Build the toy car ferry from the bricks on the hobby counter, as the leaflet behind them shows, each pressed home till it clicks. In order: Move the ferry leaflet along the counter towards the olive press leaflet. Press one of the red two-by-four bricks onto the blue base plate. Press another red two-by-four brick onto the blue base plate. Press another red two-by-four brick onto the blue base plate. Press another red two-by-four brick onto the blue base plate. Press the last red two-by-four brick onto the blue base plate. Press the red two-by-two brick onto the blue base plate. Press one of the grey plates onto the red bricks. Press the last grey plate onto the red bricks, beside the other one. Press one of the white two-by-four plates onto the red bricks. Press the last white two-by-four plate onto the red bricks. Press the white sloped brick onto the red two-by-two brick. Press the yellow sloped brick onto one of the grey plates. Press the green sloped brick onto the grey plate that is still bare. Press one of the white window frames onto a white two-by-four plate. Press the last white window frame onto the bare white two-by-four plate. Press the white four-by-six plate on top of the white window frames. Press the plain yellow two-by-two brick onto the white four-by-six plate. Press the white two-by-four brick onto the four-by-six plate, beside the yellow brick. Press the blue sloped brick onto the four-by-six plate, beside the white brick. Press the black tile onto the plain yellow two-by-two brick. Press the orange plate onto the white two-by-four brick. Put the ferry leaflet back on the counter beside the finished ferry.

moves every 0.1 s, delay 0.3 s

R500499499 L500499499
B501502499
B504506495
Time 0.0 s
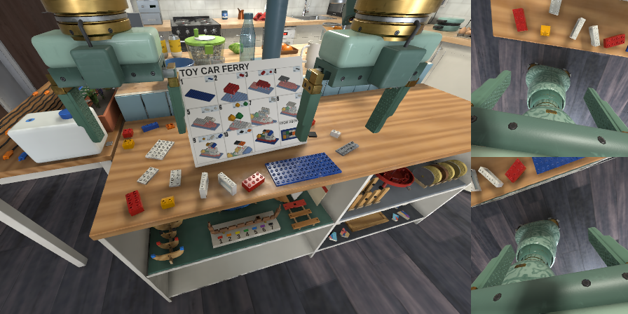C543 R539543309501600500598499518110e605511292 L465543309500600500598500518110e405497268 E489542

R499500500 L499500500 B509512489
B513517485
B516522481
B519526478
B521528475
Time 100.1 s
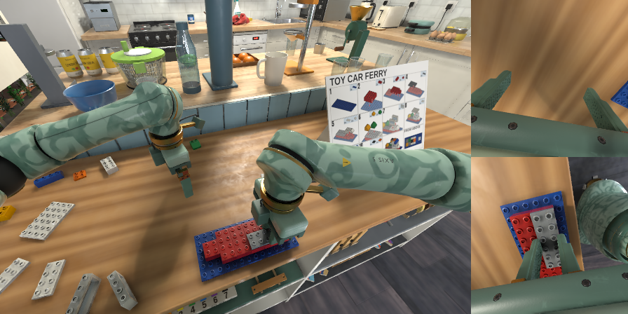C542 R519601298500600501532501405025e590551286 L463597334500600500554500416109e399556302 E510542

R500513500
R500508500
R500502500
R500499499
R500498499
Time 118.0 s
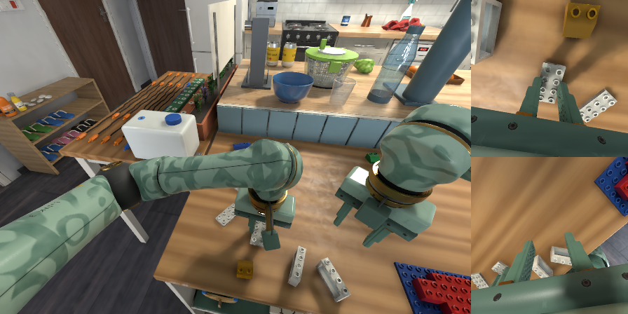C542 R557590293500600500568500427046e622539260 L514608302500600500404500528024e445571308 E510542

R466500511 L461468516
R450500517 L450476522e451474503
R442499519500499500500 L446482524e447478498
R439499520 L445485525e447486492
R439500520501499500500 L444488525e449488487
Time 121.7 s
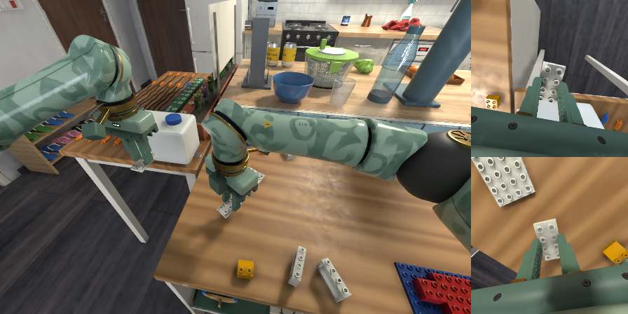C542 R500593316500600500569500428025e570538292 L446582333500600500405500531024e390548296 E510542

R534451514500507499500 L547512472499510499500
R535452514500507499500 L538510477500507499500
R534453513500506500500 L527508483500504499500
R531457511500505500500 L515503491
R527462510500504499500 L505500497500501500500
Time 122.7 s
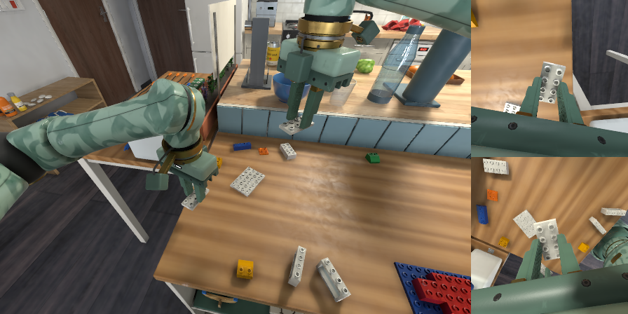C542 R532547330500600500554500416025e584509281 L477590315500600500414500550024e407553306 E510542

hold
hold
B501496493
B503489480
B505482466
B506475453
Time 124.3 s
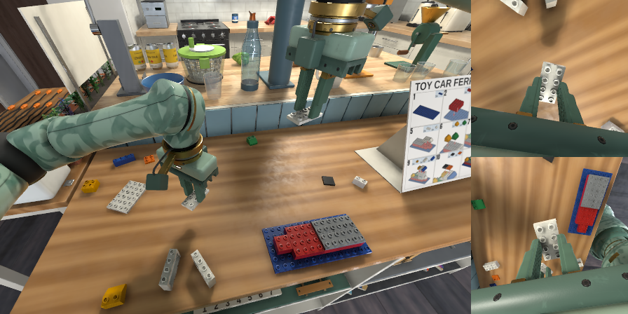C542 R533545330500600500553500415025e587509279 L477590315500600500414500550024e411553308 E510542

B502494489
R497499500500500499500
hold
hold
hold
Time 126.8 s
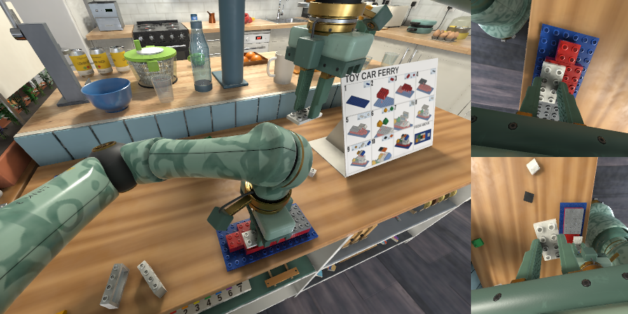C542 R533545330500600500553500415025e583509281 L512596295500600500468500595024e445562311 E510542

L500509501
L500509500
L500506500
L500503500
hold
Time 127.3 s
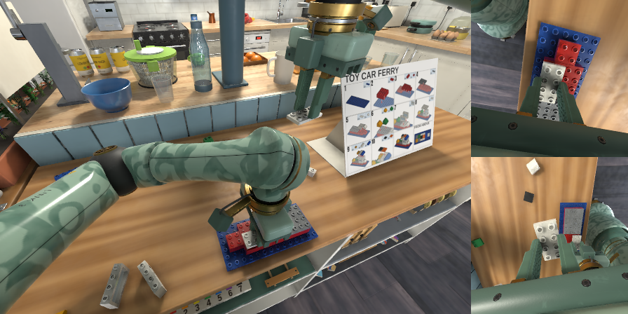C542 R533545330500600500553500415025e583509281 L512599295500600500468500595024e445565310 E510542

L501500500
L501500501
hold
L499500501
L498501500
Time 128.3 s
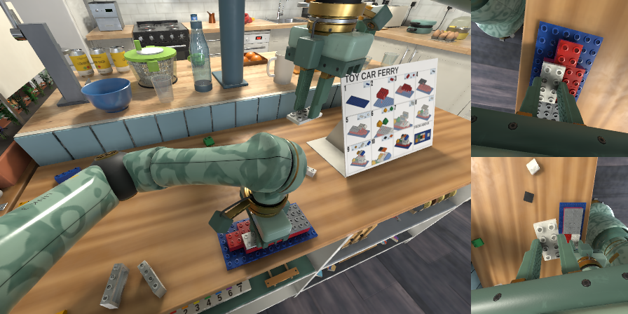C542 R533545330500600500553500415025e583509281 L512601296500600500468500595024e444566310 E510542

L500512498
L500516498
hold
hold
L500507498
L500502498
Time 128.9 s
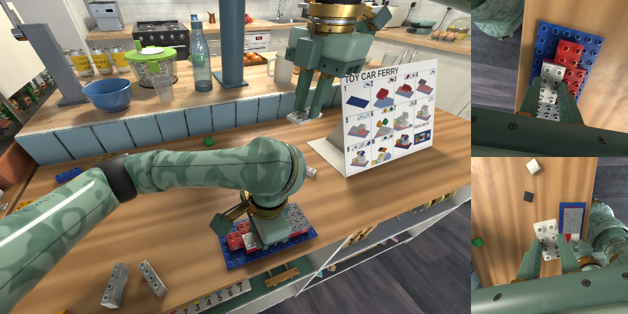C542 R533545330500600500553500415025e584509281 L512602296500600501468499595025e444568310 E510542

L500499498
L500498498
hold
L500499499500500500510
L500500500500500500508
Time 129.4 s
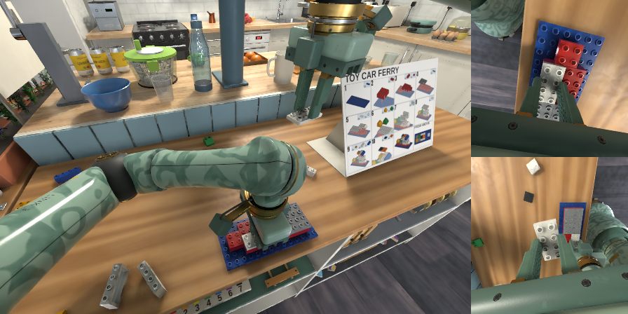C542 R533545330500600500553500415025e583509281 L512602296500600500468500595024e444567310 E510542

hold
hold
hold
hold
hold
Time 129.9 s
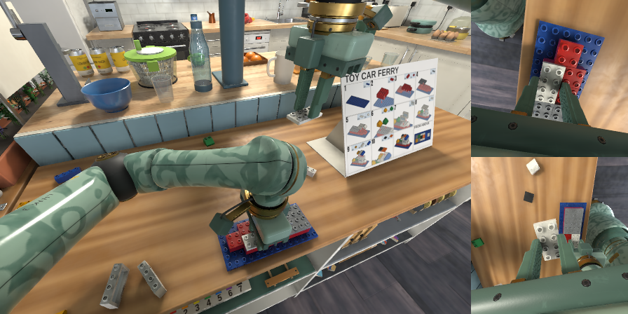C542 R533545330500600500553500415025e583509281 L512602296500600500468500595032e444567310 E510542

hold
hold
L501499499
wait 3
L497485502500496500500
R498498497 L491472507500491500516e492475508
R489493487500501500500 L477474519500482500500
R478488476500502500500 L464485530500474500500
R468489467500503500500 L458495535500468500500
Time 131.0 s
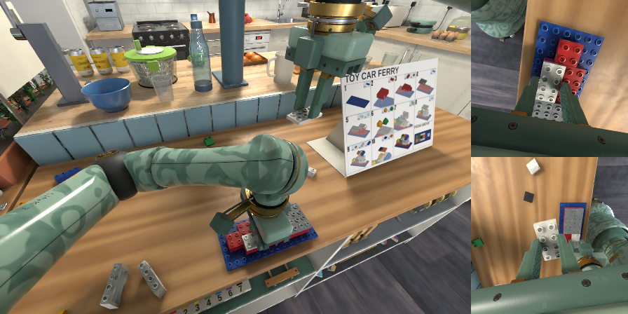C542 R533545330500600500553500415025e583508281 L511597296500600500464500593032e443561311 E510542

R465497462500505500500 L457500536500465500500
R472522468499506500500 L457504537500464500500e457499491
R480546478499506500500 L458505536501466500500e461502489
R485559485499507500500 L461507534501471500500
R487560486500507501500e502546514 L465505530500477500500
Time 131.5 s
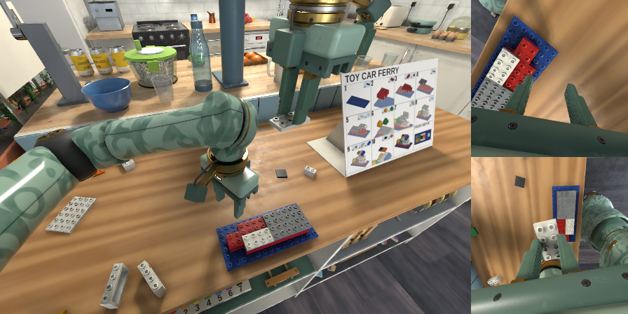C542 R520543316501600501548501412025e581509282 L492592313500600500421500562048e420555310 E510542

R487560486500507501500e499547512 L471504524500485501500
R488559487500506500500e497544509 L479503517500492501500
R490555488500505500500e496539506 L489501509
R492548490500504500500e497535503 L496500503501499500500
R495538493
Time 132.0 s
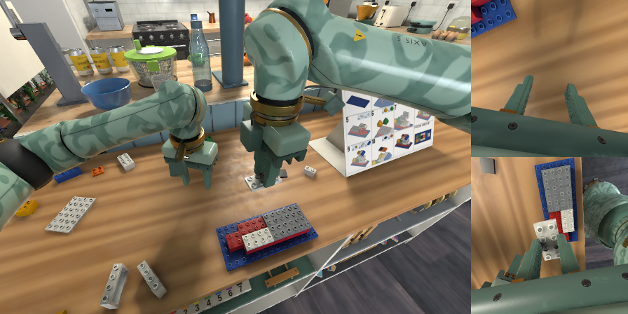C542 R512574307500600500537500407025e581532289 L474595329500600500403500523048e407556305 E510542

R496528495
R498516498
hold
hold
R500499499
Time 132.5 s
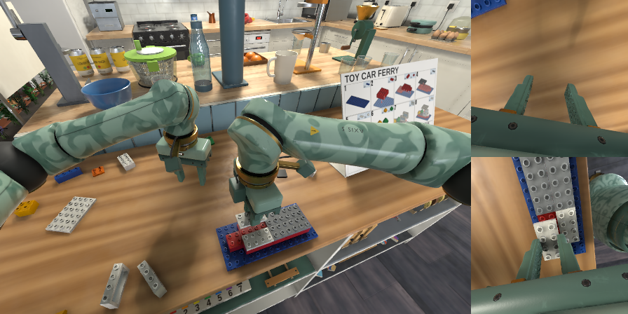C542 R508595303500600500533500405025e579545290 L472596331500600500402500521048e406557305 E510542

R500500499
R502504499
R504508500
R503510500
R501509499
R500506499
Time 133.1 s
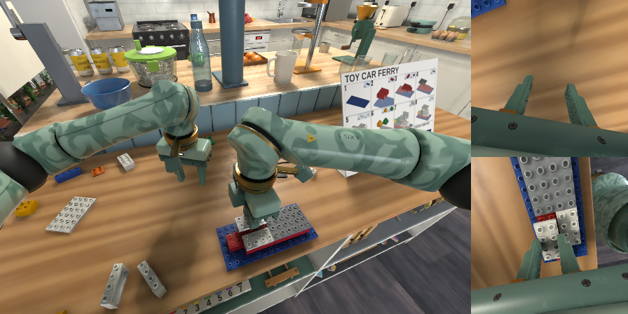C542 R509597303500600500533500405025e580546289 L472596331500600500402500521048e406557305 E510542

R500503499
R501501499
R501500498
R502501498
R502500499
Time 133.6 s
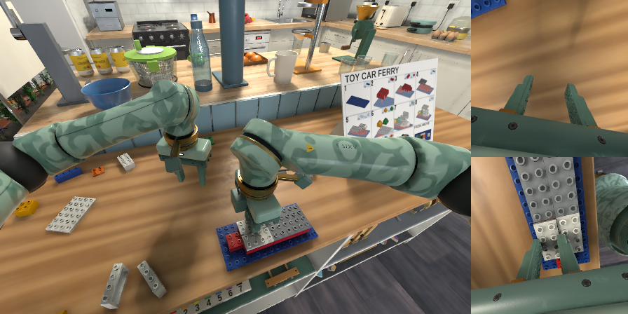C542 R509601303500600500533500405025e580548289 L472596331500600500402500521048e406557305 E510542

R501500501
hold
hold
R499501499
hold
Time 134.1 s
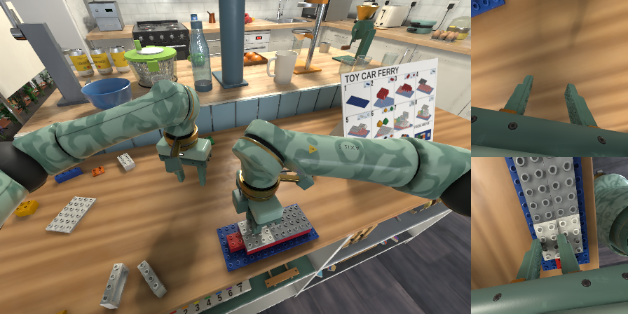C542 R510601303500600500533500405025e581548289 L472596331500600500402500521048e406557305 E510542

hold
hold
R500501499500500500510
R500501499500500500508
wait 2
R500497500
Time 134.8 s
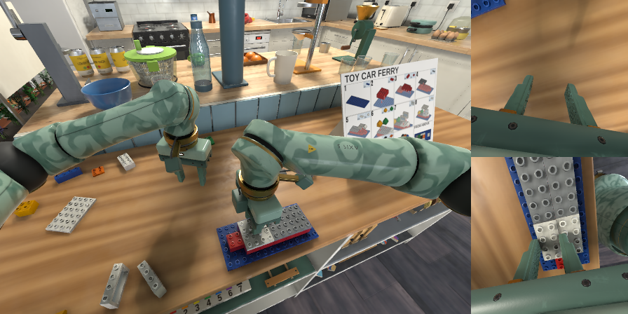C542 R510601303500600500533500405032e581548289 L472596331500600500402500521048e406557305 E510542

R500494500
R500493499500501500481
hold
hold
hold
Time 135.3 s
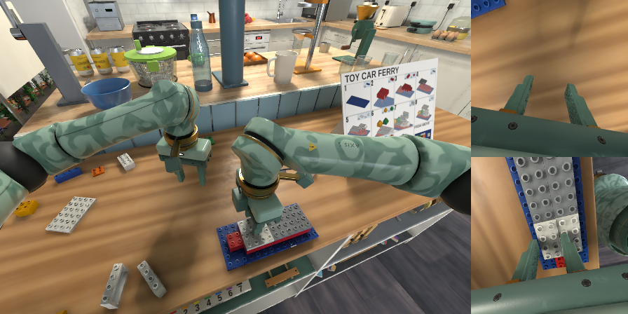C542 R510599303500600500532500405014e581547289 L472596331500600500402500521048e406557305 E510542

R500501500
R500503500
R500507499
R500512499
R500514499
R500513499498500500500
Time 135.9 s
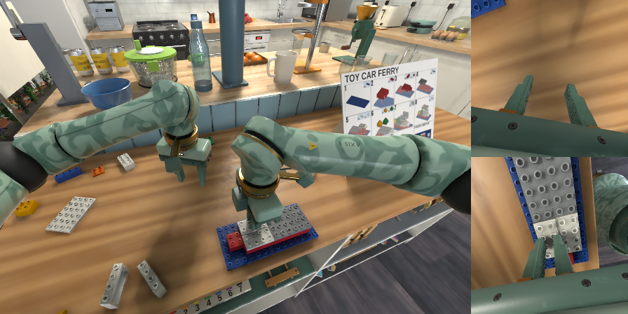C542 R510600303500600500532500405014e581547289 L472596331500600500402500521048e406557305 E510542

hold
R500511499501500500500
R500508499502500500500
R500503499500500500500
R500498499
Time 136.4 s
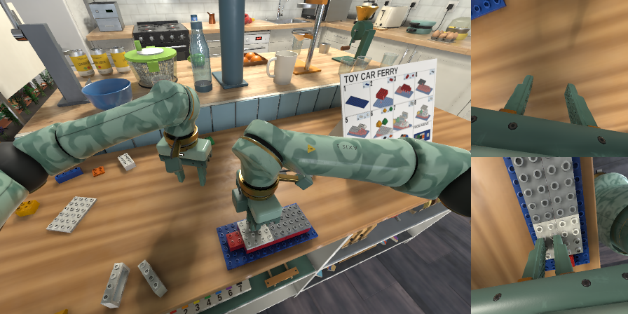C542 R510601304500600500532500405014e581548289 L472596331500600500402500521048e406557305 E510542

R500493499499500500500
R500490499
hold
hold
hold
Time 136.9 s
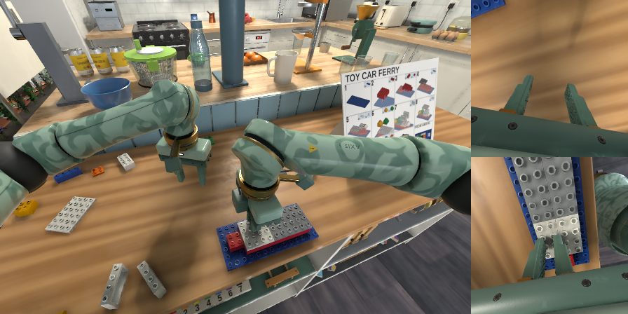C542 R510599303500600500532500405014e581546289 L472596331500600500402500521048e406556305 E510542

hold
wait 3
R505484503500497500500e504492499
R511470509500495500535e508482498
R524471523500492500500
R536482536500489500500
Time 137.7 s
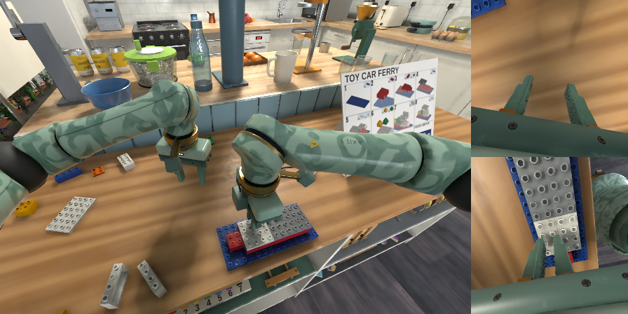C542 R511596304500600500533500406014e582545289 L472596331500600500402500521048e406557305 E510542

R543492542500486500500
R545498543500485500500
R545501544501484500500
R545503545501483500500
R545505544501484500500
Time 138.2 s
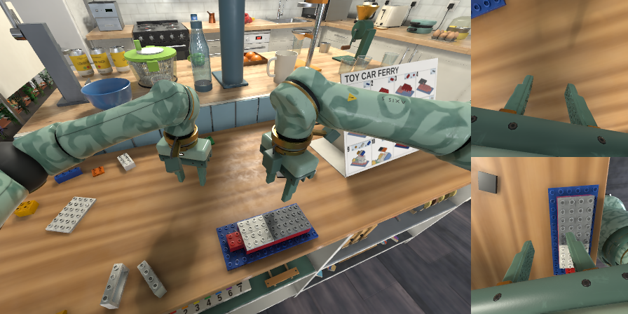C542 R529588322500600499552500415049e591536285 L472596331500600500402500521048e406557305 E510542

R544507543501485500500
R540509539501487499500
R535512535501490499500
R524517524501494499500
R514519513501497499500
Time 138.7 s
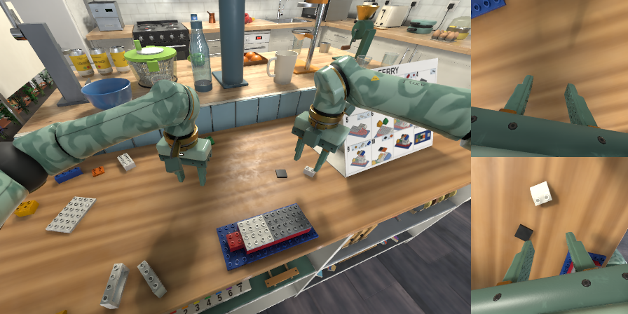C542 R553591345499600499574500433049e592534284 L472596331500600500402500521048e406557305 E510542

R506513505
hold
R499500500
hold
R499501500
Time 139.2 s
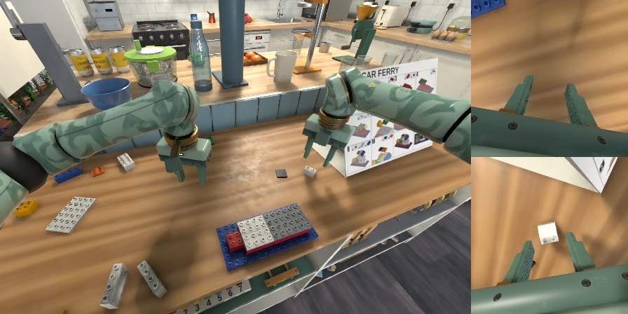C542 R560598352500600500578500437049e589538286 L472596331500600500402500521048e406557305 E510542

R498508499
R498515499e500513501
R499519500
R499519500
R499514499
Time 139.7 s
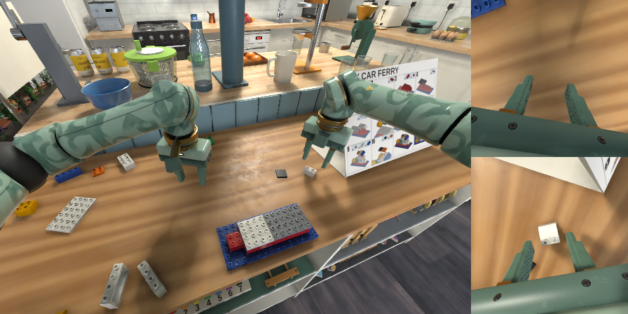C542 R560601352500600500578500437049e589540286 L472596331500600500402500521048e406557305 E510542

R500509499
R500504499
hold
hold
R500499500500499500460
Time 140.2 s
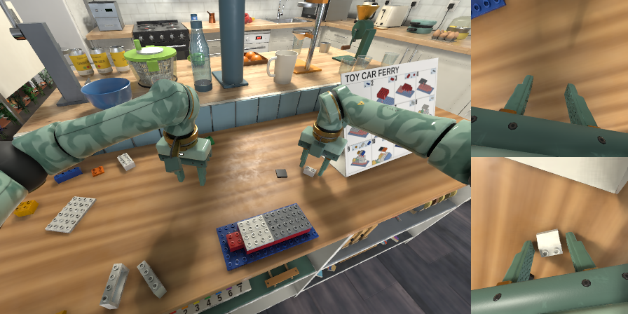C542 R559608352500600500578500437049e589544286 L472596331500600500402500521048e406556305 E510542

R500499500500499500460
R500499499500500500466
R500499499
hold
hold
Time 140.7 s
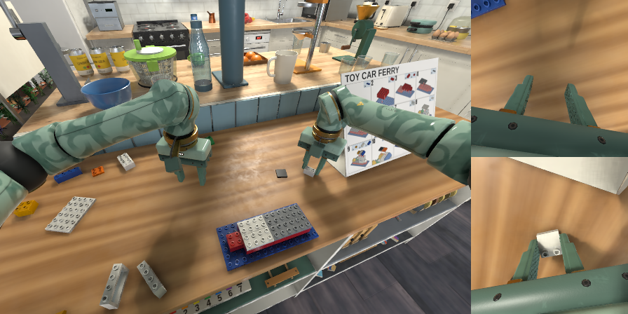C542 R559608352500600500578500438031e589544286 L472596331500600500402500521048e406556305 E510542

R501484499500503500500
R504468498500508501500
R514460493500517501500
R526460488500525500500
R535464485499531500500
R539471484499534500500
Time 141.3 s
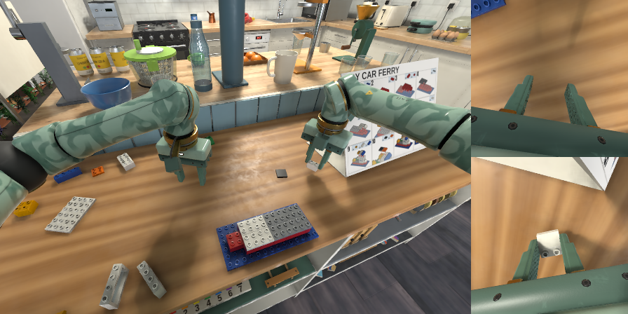C542 R562597351500600501569501428031e592538285 L472596331500600500402500521048e406556305 E510542

R541484482499534500500
R544497481499533500500
R543506482499529500500
R538511484500523500500
R530511487500515500500
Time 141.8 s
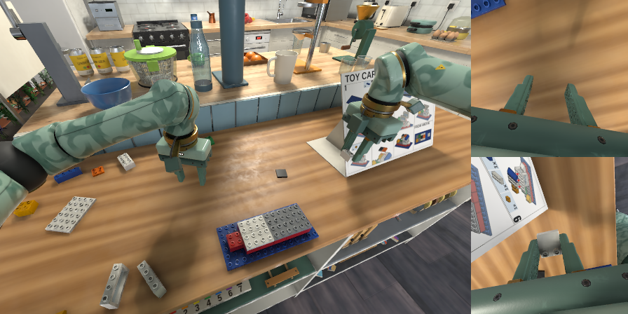C542 R583586343500600500517500401031e608533274 L472596331500600500402500521048e406556305 E510542

R523508490500509500500
R513504494
hold
hold
hold
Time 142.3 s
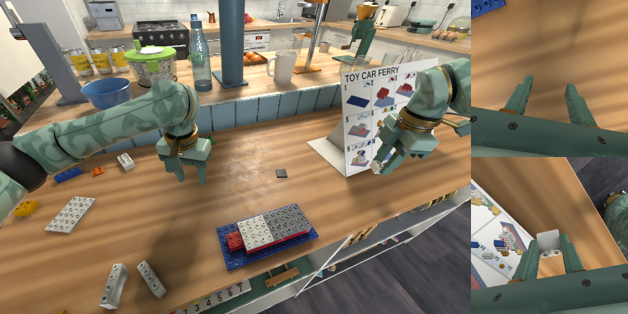C542 R597590337499600501490501400031e617536266 L472596331500600500402500521048e406556305 E510542

hold
B499500501
B492504509
B480510523
R497497498500500499500 B467515537
B456519548
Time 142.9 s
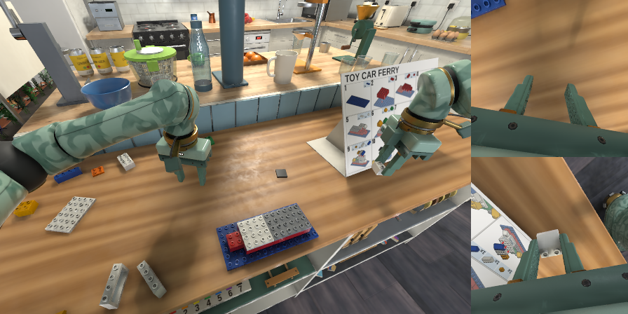C542 R597590337499600500491500400031e615536266 L472596331500600500402500521048e404556303 E510542

B451522554
B451522555
B455520550
B465515539
B478510524
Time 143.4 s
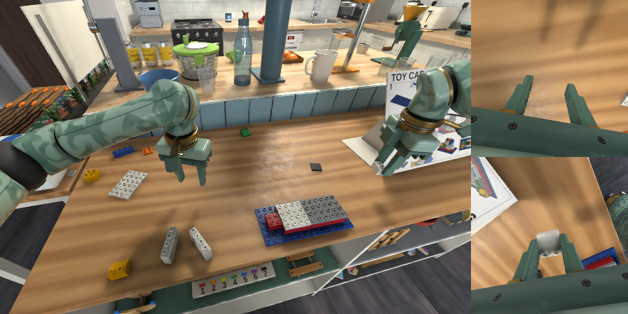C542 R597590337500600500491500400031e613536267 L472596331500600500402500521048e402556301 E510542

hold
hold
hold
hold
hold
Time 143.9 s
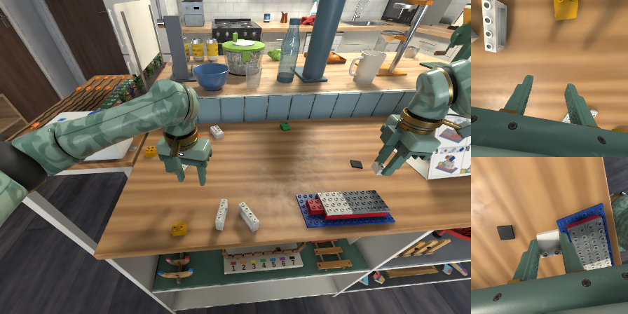C542 R597590337500600500491500400031e617536267 L472596331501600501402500521048e406557305 E510542

hold
hold
hold
hold
R491499496500510500500
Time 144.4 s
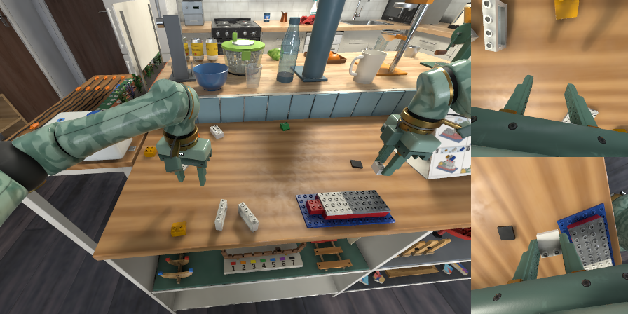C542 R597590337500600500491500400031e616536266 L472596331500600500402500521048e406556305 E510542

R482499492500521500500
R477499490500530500500
R477499490500534500500
R478500490499536500500
R480499491499537501500
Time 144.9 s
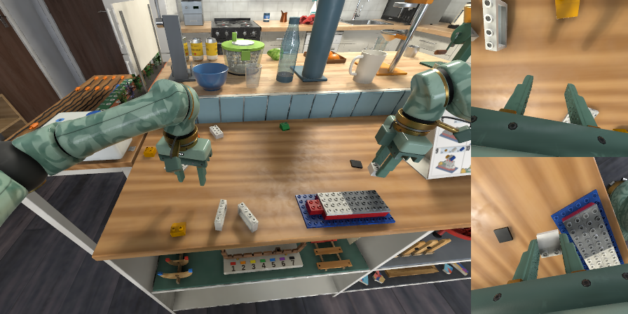C542 R591590334500600501465501406031e617537266 L472596331500600500402500521048e406556305 E510542

R481499491500537501500
R481499492500537500500
R482500492500537500500
R483500492499537500500
R484499492499537500500
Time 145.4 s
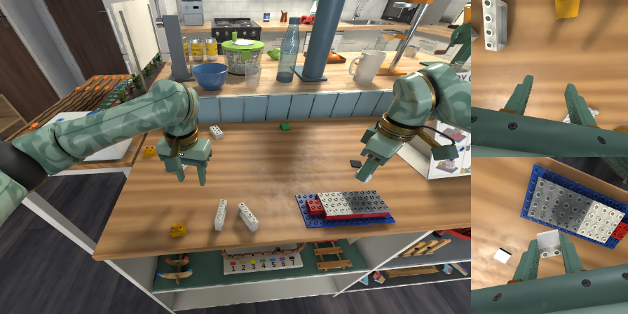C542 R580590330500600500413500450031e616540267 L472596331500600500402500521048e406556305 E510542

R483499493500537500500
R483500493500537500500
R483500492500537500500e495513504
R483500492500537500500
R482501492499537500500
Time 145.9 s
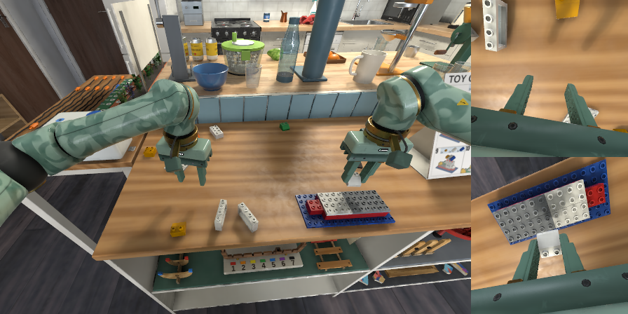C542 R571590326500600500401500517031e615544269 L472596331500600500402500521048e406556305 E510542

R482501492499537500500
R481501492500537500500
R480501491500537500500e493507506
R479502491499537500500e493503506
R479503491499534500500e493503506
